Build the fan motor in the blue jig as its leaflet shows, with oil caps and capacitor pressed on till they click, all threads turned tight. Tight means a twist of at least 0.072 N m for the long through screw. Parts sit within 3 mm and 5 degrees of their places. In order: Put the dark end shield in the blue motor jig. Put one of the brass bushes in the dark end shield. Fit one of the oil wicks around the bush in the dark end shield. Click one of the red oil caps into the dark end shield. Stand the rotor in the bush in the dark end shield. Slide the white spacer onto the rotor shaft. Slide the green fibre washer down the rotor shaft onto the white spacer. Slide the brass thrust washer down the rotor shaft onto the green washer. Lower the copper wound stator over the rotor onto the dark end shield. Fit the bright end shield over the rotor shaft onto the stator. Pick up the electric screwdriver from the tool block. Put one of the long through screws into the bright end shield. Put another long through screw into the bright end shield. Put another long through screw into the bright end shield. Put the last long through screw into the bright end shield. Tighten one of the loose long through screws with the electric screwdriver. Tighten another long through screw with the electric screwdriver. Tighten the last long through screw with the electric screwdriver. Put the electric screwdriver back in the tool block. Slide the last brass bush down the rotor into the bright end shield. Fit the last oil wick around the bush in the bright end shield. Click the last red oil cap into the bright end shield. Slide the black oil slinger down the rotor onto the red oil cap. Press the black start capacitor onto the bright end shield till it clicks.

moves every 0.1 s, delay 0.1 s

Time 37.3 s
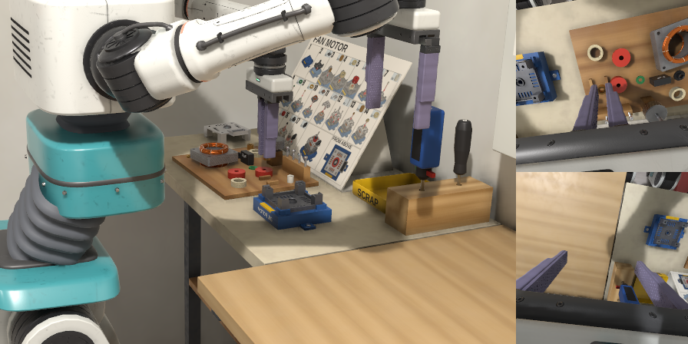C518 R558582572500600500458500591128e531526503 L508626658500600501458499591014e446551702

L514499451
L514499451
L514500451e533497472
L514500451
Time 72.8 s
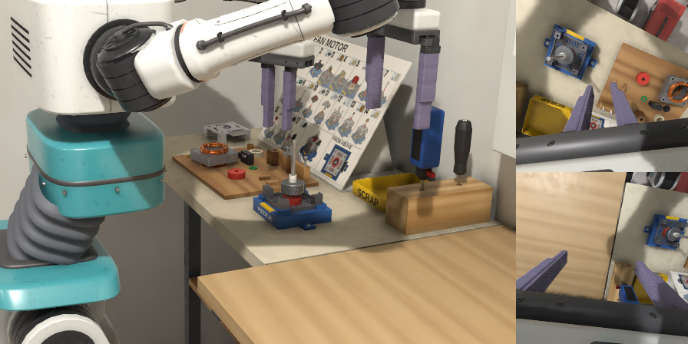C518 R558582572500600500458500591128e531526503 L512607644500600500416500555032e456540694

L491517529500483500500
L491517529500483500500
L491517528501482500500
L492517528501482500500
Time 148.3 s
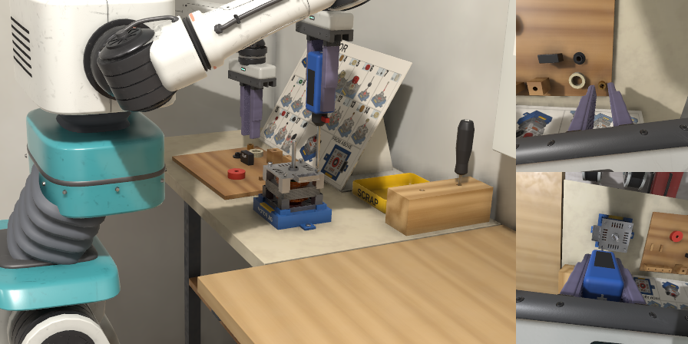C518 R531589614500600500459500591042e531523539 L499632719500600500441500581023e425554709

R500509500
hold
hold
hold
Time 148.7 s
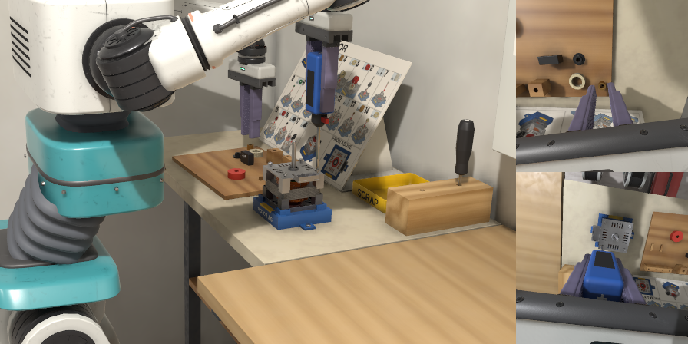C518 R530589614500600500459500591042e531523539 L498632719500600500443500582023e425554709

hold
hold
hold
hold
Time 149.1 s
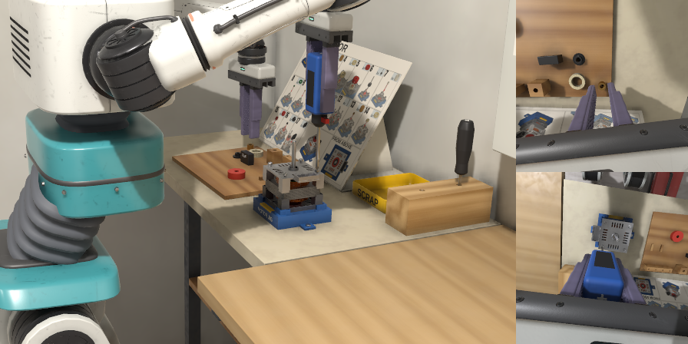C518 R530589614500600500459500591042e531523539 L498632719500600500442500582023e425554709

hold
hold
R500509500
hold
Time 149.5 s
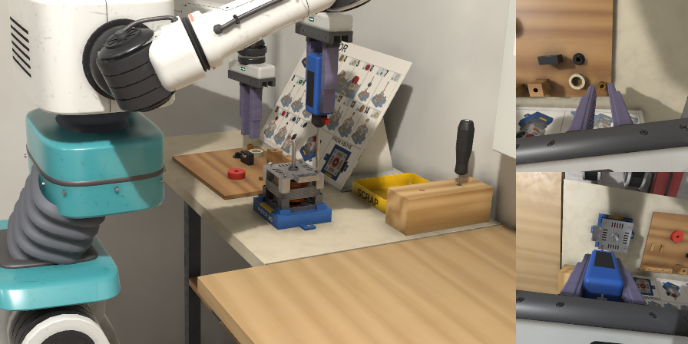C518 R530589614500600500459500591042e531523539 L498632719500600500442500582023e425554709

hold
hold
hold
hold
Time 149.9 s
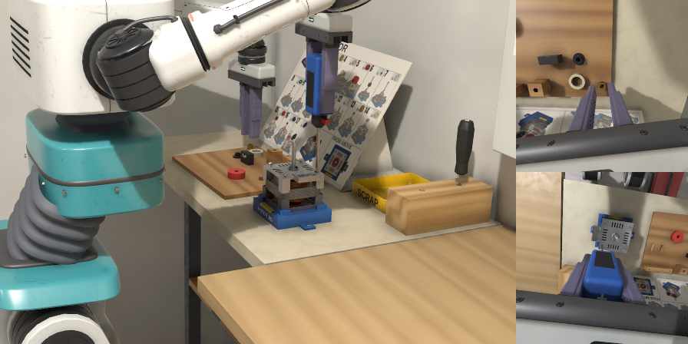C518 R530589614501600500459500591042e531523539 L498632719500600500442500582023e425554709

hold
hold
hold
hold
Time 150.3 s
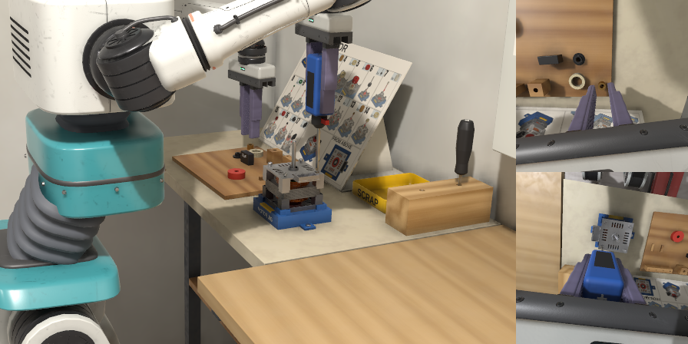C518 R530590614501600500459500591042e531523539 L498632719500600500442500582023e425554709

hold
hold
hold
R501507500
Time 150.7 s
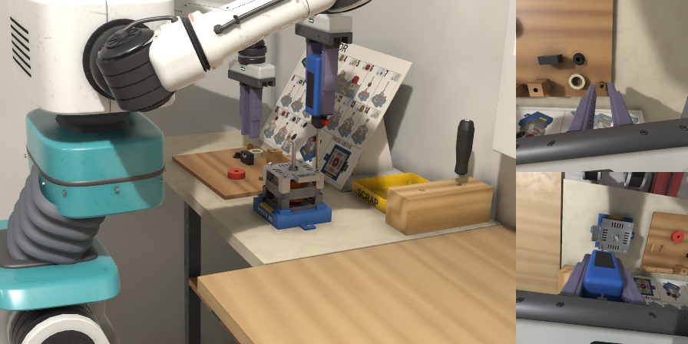C518 R530590614501600500459500591042e531523539 L498632719500600500442500582023e425554709

hold
hold
hold
hold
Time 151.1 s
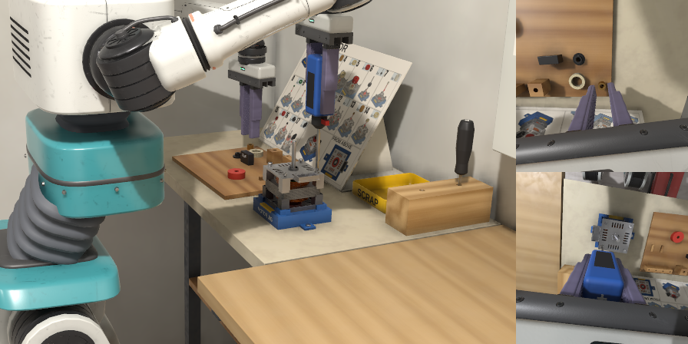C518 R531590614500600500458500591042e531524539 L498632719500600500442500582023e425554709

hold
hold
R500507500
hold
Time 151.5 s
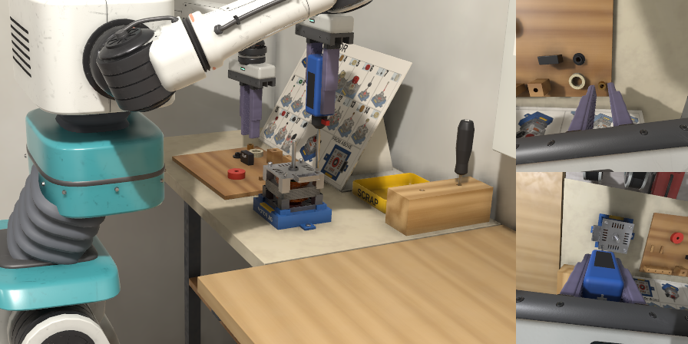C518 R531590614500600500457500590042e531524539 L498632719500600500442500582023e425554709

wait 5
L501501500
hold
hold
hold
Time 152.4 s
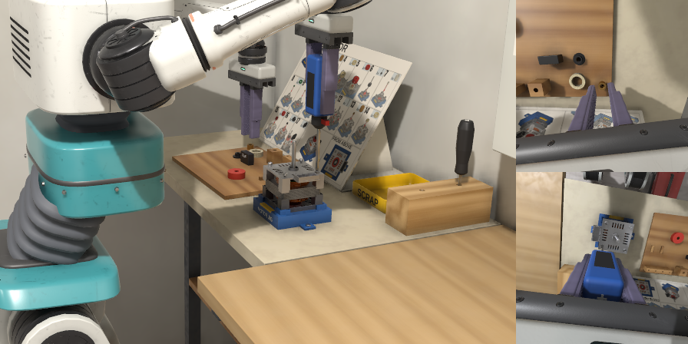C518 R530590614500600500457501590042e531524539 L498632719500600500442500582023e425554709

R501503500500500501500
R501500500
R500497500501499500500
R500494500501498500500 L500500500
R500488500500498500500
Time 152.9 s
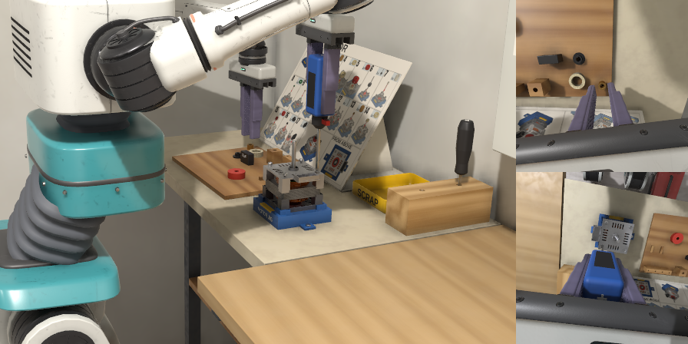C518 R531590614500600500457500590042e531524539 L499633719500600500442500582023e425554709

R500485500
R499490500
R499496500
R500499500
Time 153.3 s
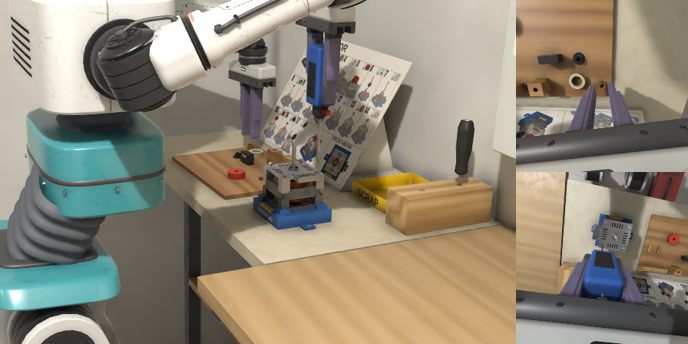C518 R531585614500600500455500589042e531522539 L499633719500600500442500582023e425554709

hold
R499499499
R493500497500501500500
R485500494e499494493
R475500489500502500500e498491490
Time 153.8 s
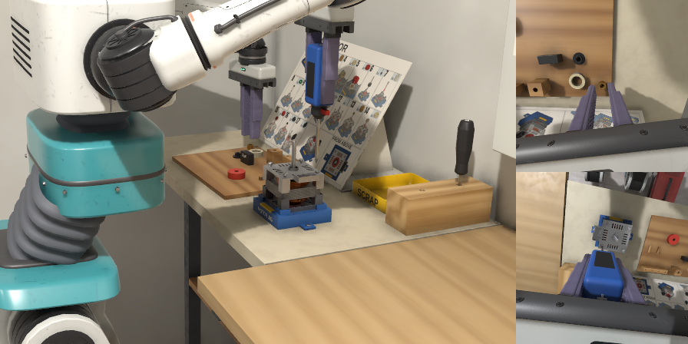C518 R529585614500600500455500590042e531522539 L499633719500600500442500582023e425554709

R470500486500502500500e498492488
R474500487500502500500
R481500491
R490504496
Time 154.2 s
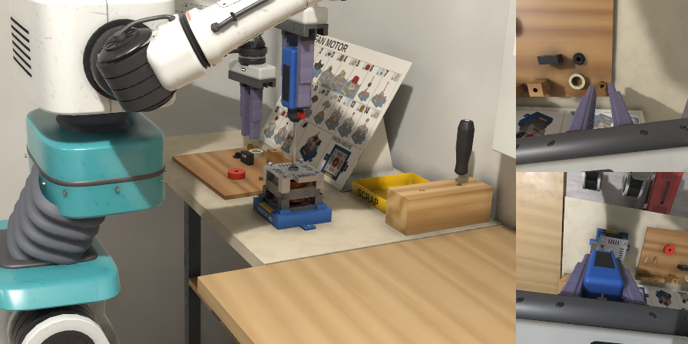C518 R518586609501600500458500591042e530518534 L499633719500600500442500582023e425554709

R497507499
R500508500
R500507500
R500507500
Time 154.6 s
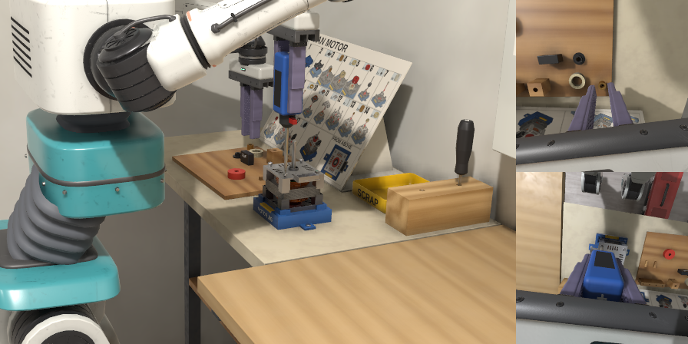C518 R516588608500600500458500591042e530519534 L499633719500600500442500582023e425554709

R500510500
hold
hold
R501510500
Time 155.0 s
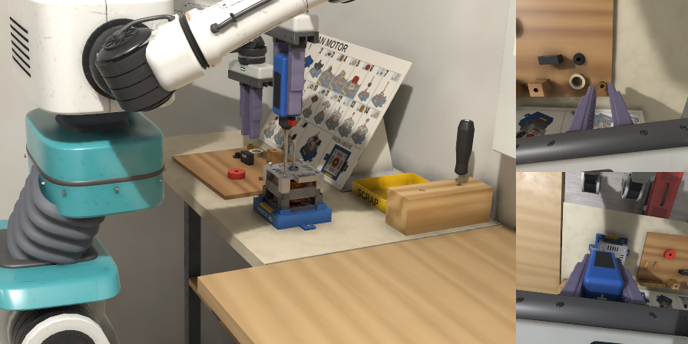C518 R515589607500600500458500591042e531520534 L498632719500600500442500582023e425554709

hold
R501510500
hold
hold
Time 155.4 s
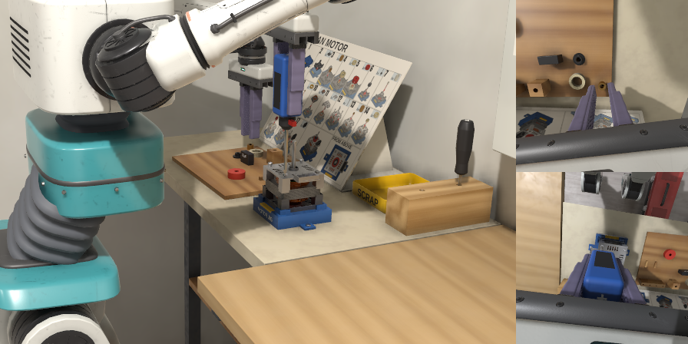C518 R515589608500600500458500591042e531520534 L498633719500600500442500582023e425554709

hold
R501510500
hold
hold
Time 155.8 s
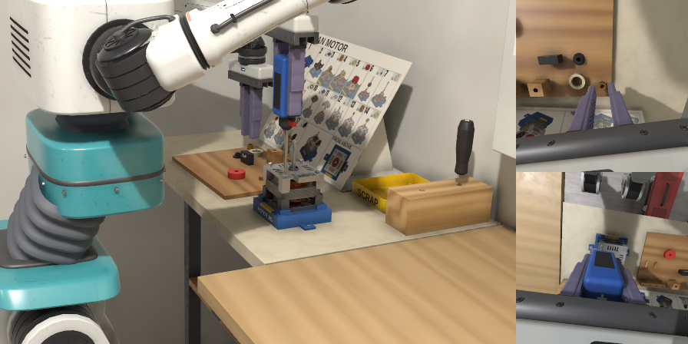C518 R515589608500600500458500591042e531520534 L498632719500600500442500582023e425554709

hold
hold
hold
hold
